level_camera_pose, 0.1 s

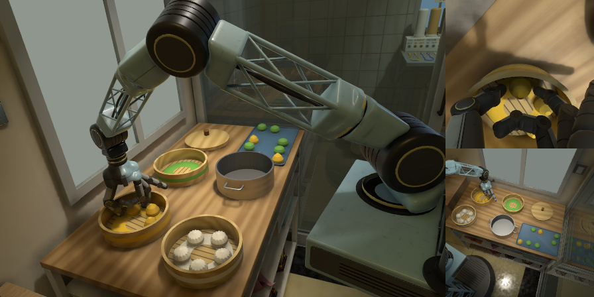R -361 617 844, 3 100 2, 90 -3 43, 54, tips 0 -39 176, 30 128 154, 0 38 178, -30 -25 119. Camera 654, -4 45 89, 100 8 0
R410654461503600502590497543054t500500500i500500500m500500500r500500500

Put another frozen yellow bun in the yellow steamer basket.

R410653461503600502590497543054
